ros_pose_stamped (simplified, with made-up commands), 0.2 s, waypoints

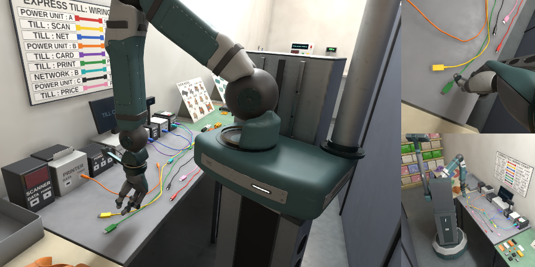R 235 -266 855, 59 11 -80, -78 -15 -60, 0, tips 54 55 112, 20 45 120, 6 37 70. Base. Camera 522 288 1343, -68 -64 -36, -70 72 5
pose: {position: {x: 0.2353, y: -0.2662, z: 0.8546}, orientation: {x: -0.730, y: 0.606, z: -0.203, w: 0.244}}
gripper: {position: 0.0000}
thumb: {thumb_x: 0.0536, thumb_y: 0.0551, thumb_z: 0.1118}
index: {index_x: 0.0202, index_y: 0.0455, index_z: 0.1198}
middle: {middle_x: 0.0055, middle_y: 0.0365, middle_z: 0.0702}
base: {forward: 0.0000, left: 0.0000, turn_left: 0.000}

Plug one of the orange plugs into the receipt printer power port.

pose: {position: {x: 0.2553, y: -0.2670, z: 0.8368}, orientation: {x: -0.716, y: 0.622, z: -0.208, w: 0.240}}
thumb: {thumb_x: 0.0531, thumb_y: 0.0550, thumb_z: 0.1123}
index: {index_x: 0.0198, index_y: 0.0457, index_z: 0.1202}
middle: {middle_x: 0.0055, middle_y: 0.0366, middle_z: 0.0703}
